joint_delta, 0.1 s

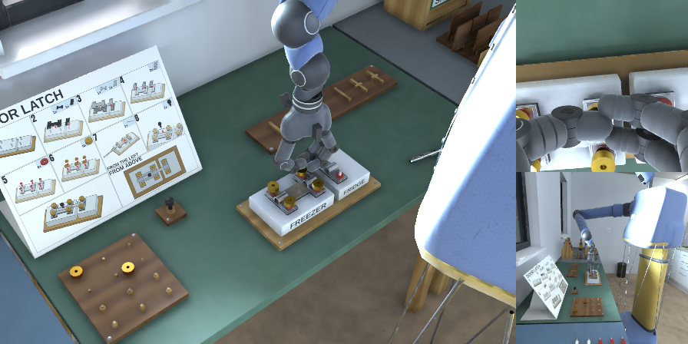R joints 82 40 -121 124 -62 -25 -71, 501 -189 73, 0 0 -100, -48 -87 0, 0, tips 0 -3 153, 15 6 158, -15 14 159. Torso joints 878. Base. Camera 48 766 1111, 36 -61 -71, -86 -52 1

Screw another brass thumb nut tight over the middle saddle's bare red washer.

R498496504501496499532500t500509495i500487493m500484492 B500500500
